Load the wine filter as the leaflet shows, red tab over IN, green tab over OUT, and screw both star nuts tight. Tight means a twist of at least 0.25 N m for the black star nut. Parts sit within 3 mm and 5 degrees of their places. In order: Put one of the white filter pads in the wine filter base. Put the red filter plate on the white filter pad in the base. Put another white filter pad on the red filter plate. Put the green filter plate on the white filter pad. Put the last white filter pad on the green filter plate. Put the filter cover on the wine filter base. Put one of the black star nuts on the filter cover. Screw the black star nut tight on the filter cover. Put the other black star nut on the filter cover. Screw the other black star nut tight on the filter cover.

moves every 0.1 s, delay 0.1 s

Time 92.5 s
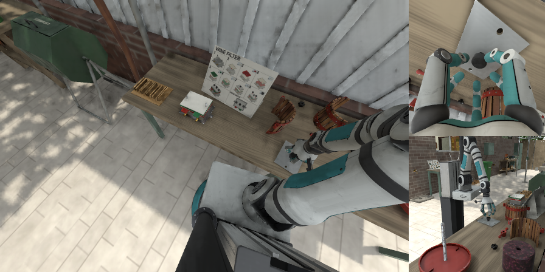C564 R626673308524596514451500587058t500463647i535489647m522530647r478530647l465489647e572525265

R500516499500500499500t500505500i495502500m497496500r503496500l505502500
R500512499
R499507499t500505500i495502500m497496500r503496500l505501500
R500502500500500500500t500505500i495501500m497496500r503496500l505501500
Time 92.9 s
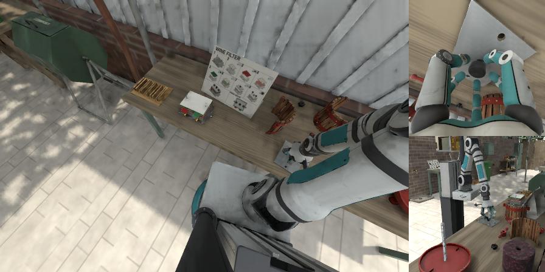C564 R626680308524596514451500587049t500468647i531490647m519527647r481526647l469490647e579528270

Rt500505500i495501500m497496500r503496500l505501500
Rt500505500i495501500m497496500r503496500l505502500
R500499499t500505500i495502500m497496500r503496500l505502500
Rt500505500i495502500m497496500r503496500l505502500
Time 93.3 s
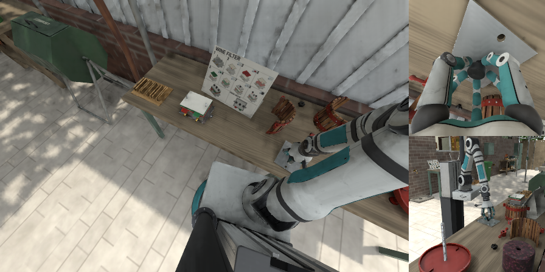C564 R626681308524596513451500587038t500474647i526491647m516522647r484522647l475492647e579528270

Rt500501500i499500500m497496500r504495500l505502500
Rt500501499i498501499m499499499r501499499l502500499
Rt500509496i487504494m493490494r507490494l512504494
Rt500517492i476508487m487482488r513482487l522507487
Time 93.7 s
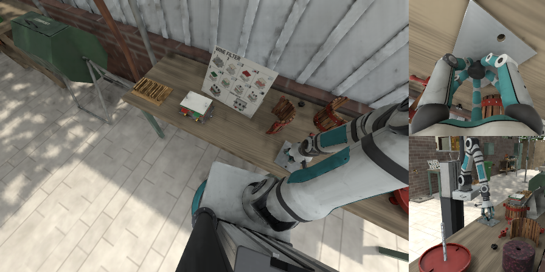C564 R626680308524596513451500587034t500475647i525492647m515520647r485520647l476492648e579528270

Rt500516492
Ri478507488
R500498500i479506488
R500491500
R501481500t500515492i477507487m488482488r514482488l523507487
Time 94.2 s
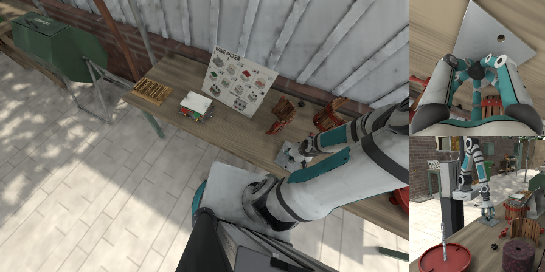C564 R626681308524596513451500587031t500477646i523493647m514519646r486519646l477493647e579528270

R501469499t500517491i475508485m486480486r515480486l525508485
R499463499t500519489i472508482m484478483r516477483l527508482
R498473499t500520488i471509481m483477482r516476482l528508481
R499489500l528508482
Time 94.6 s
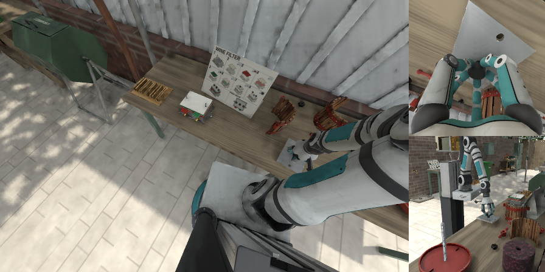C564 R626670308524596513451500587030t500477646i523492647m514519646r487519646l478493646e570525262

Rt500520489
R501498500
R500495499
R500485499
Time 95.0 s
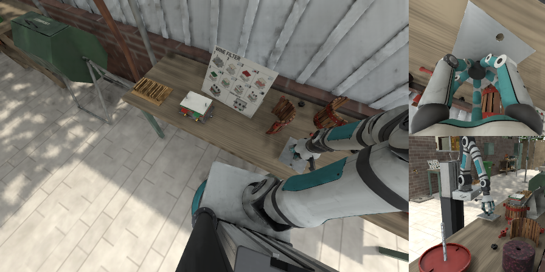C564 R626668308524596513451500587030t500477646i523493647m514519646r487519646l478493646e568524261

R500473499500499500500
R500460500
R499451500499499501500
R498446501499498501500
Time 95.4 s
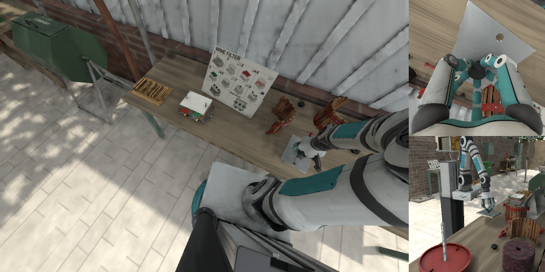C564 R626658308524596513450500587030t500477646i523493647m514519646r487519646l478493646e560523254

R494445503499496502500
R485450509498493503500
R476457516497491505500
R467470522496488506500
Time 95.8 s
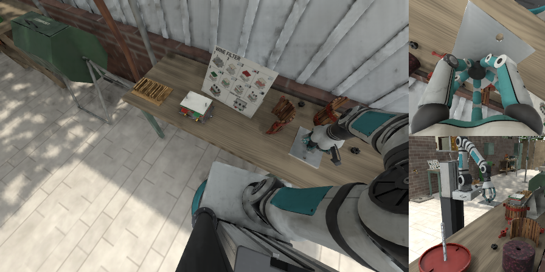C564 R622635311519597512444501583030t500477646i523492647m514519646r487519646l478493646e546523241

R460482526495485507500
R456491528496484506500
R456496529497484505500
R455498528499484504500i471510481r515476483l527507483
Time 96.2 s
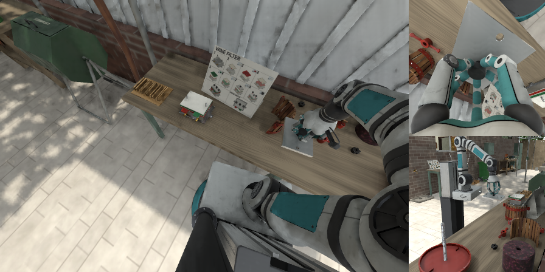C564 R604628322509599509428500569030t500477646i523493647m514519646r487519646l478493646e548523239

R455499528500484503500
R454498528502484501500
R454498528503484500500
R455498528505484500500
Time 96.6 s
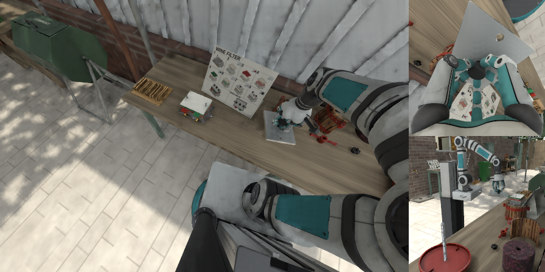C564 R585629334505599511414499550030t500477646i523493647m514519646r487518646l478493646e552523240

R455499527507484500500
R455498527508484499500
R454498527509484499500
R455498527509484500500
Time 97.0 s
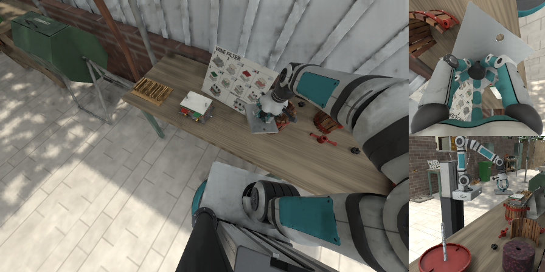C564 R568629344503598519405497532030t500477646i523493647m514519646r487518646l478493646e554522242

R455498527509484500500
R455498528507485500500
R455498528504485500500
R455497528502484499500
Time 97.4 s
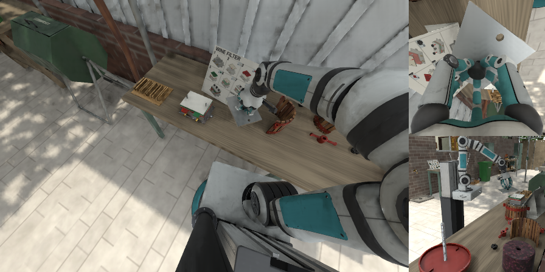C564 R549629357499595531400496509030t500477646i523493647m514519646r487518646l478493646e555522247

R455497528502484499500
R455497528502484499500
R455498528501485499500
R455498528500485499500
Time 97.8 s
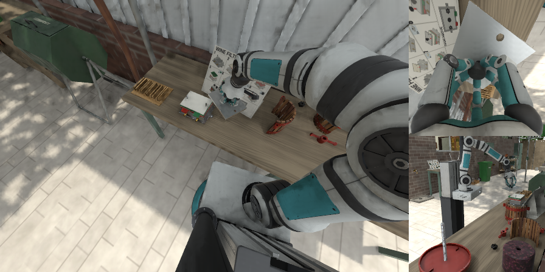C564 R527629370493595531401499483030t500477646i523493647m514519646r487518646l478493646e551523264

R455498528500484498500
R455497528499484498500
R455498527498485498500
R457504526497485498500
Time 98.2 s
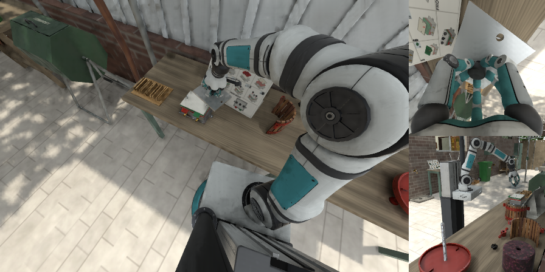C564 R508629382490596527408501462030t500477646i523493647m514519646r487518646l478493646e544528279

R461512524497485499500
R469524520497487499500
R478532514498490500500m482477482r514476483l527507483
R488533507499494500500
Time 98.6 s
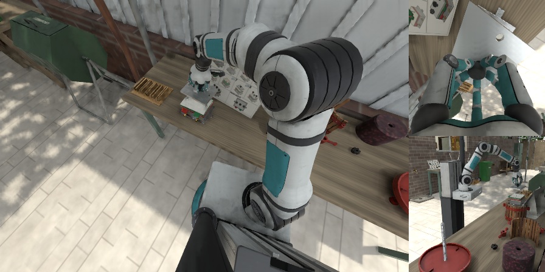C564 R493635391488597520416501445030t500477646i523493647m514519646r487518646l478493646e537535291

R495527502500497500500
R500515499
R501504498500499501500
hold
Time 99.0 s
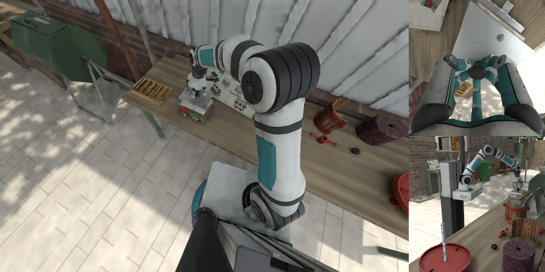C564 R490648393488598518420501440030t500477646i523493647m514519646r486518646l478493646e534541298

hold
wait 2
Ri470508480m483477482
R502496498
hold
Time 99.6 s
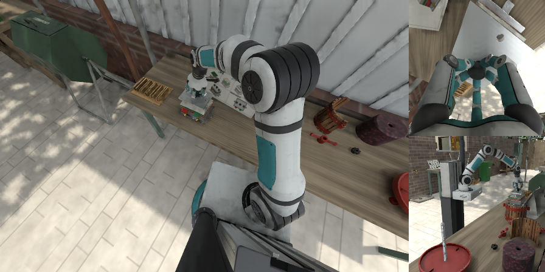C564 R490648394487597518420500440030t500477646i523493646m514519646r486518646l478493646e534541298

hold
hold
R500501499
R500506498500499499500
R501509498
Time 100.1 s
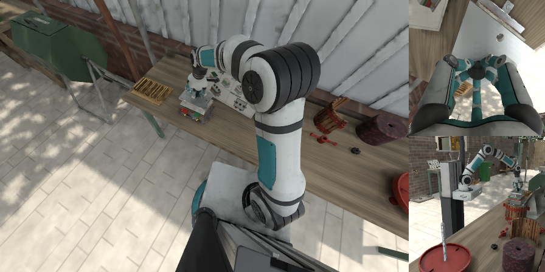C564 R490649394487597518420500440030t500477646i523493646m514519646r486518646l478493646e534541299

R501509499
R501509499
R501509498
R501509498
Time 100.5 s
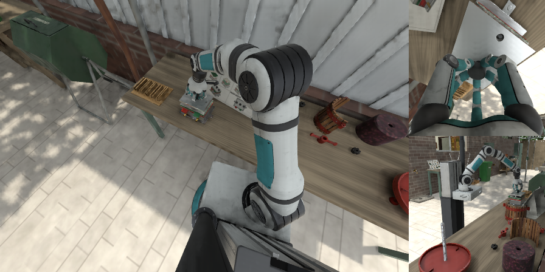C564 R490654394487598518421501439030t500477646i523493646m514519646r486518646l478493646e533542300

R501508499
R501504499
hold
hold
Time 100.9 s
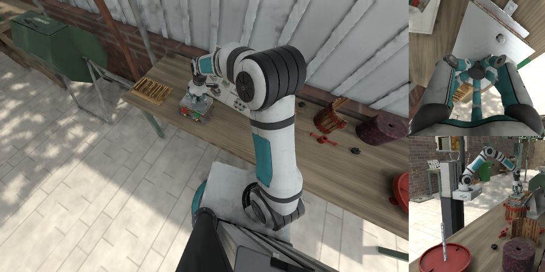C564 R490659393487598517421501439030t500477646i523493646m514519646r486518646l478493646e532544302

hold
R501499499t500511495i484505492m491487493r508487493l515504493
R501500499t500499500i499500500m500499500r500499500l501500500
Ri501500500m500501500r499500500l499500500
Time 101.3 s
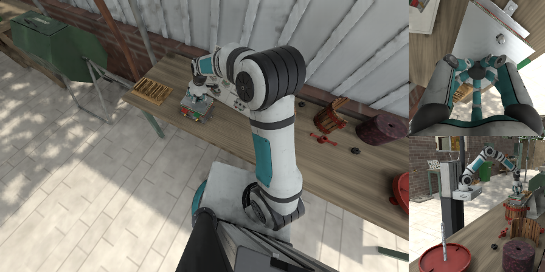C564 R490659394487598518421501439032t500476646i524492647m515519647r486519646l478493647e532544302

Rr499500500
Rt500500499i500500499m500500499r500500499l500500499
R501499499t500499499i500500499m500500499r500500499l500499499
R500491498t500495499i504498499m502503499r497504499l495498499
R500481498t500491501i508497500m505507500r494508500l490496500
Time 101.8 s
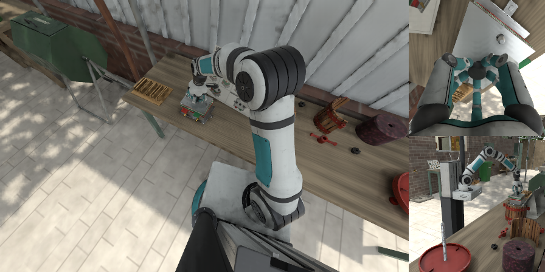C564 R490659394487598518421501439036t500474646i526492647m516521646r485521646l476492646e532544302

R501470498t500489501i510496500m507509500r493510500l489496500
R501465499m505507501r495507501l492498501
R501476499t500496500i504499500
R500490499i501500500
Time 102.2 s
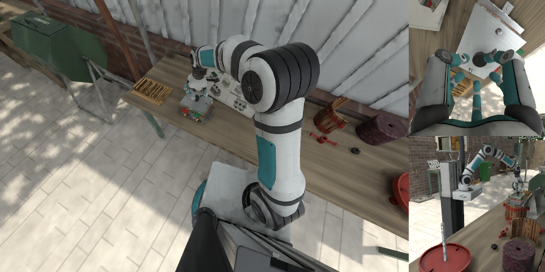C564 R490647394487598518421501439057t500463647i535489646m521529646r479529646l466489646e534541299

hold
hold
R506486497501502500500t500501500i499500500m499499500r501499500l501500500
R514473495502505501500t500503499i496501499m497496499r503496499l505501499
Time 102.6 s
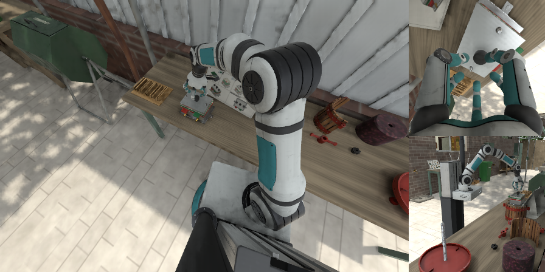C564 R490644393488598518420501440058t500463646i535489646m522530647r478530647l465489647e535539297

R526466492504509502500t500501500i499500500m499499500r501499500l501500500
R538468490504512502500
R545471488504513501500
R548475488504513501500m501501500r499501500
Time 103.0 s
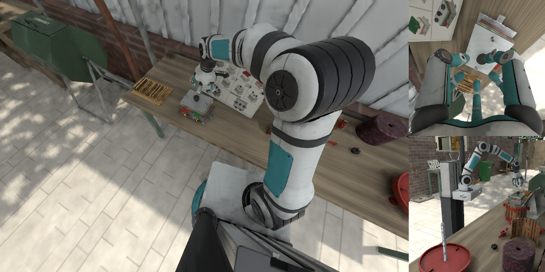C564 R502633391488596525413502451054t500464646i534489646m520528647r480528646l467489646e540533289

R550479487504513501500
R551481487503514501500
R551482488502514501500
R552483490501514500500
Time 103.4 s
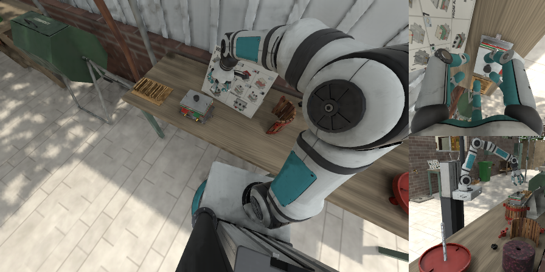C564 R523624386492594532405502470056t500464646i534489646m521529647r479529646l466489646e548526275

R553484491501514500500
R553485492500513500500
R553487492500513500500
R554489494500514500500
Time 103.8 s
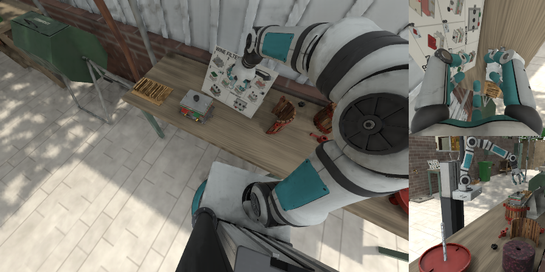C564 R546618383497594534401501489056t500464646i534489646m521529647r479529646l466489646e553524267

R554490495500514500500
R554491497500514500500
R555494498500514500500
R555496499500514501500
